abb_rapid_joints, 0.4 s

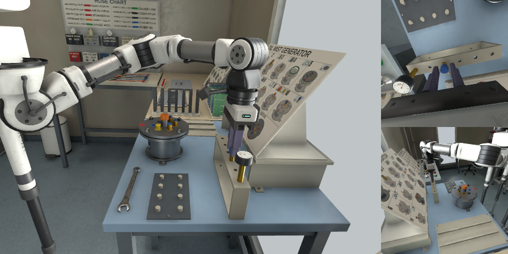R joints -33 109 86 96 70 92 -52, 727 -156 979, 0 0 -100, 22 98 0, 27. Torso joints 575. Camera 485 -579 1237, 26 88 -40, 96 -26 5
MoveAbsJ [-32.9,109.4,85.6,96.3,70.0,92.2,-51.8], vmax, fine, tool0;
g_MoveTo 27.2;
Set_torso [574.7];

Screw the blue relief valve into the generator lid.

g_MoveTo 0.3;
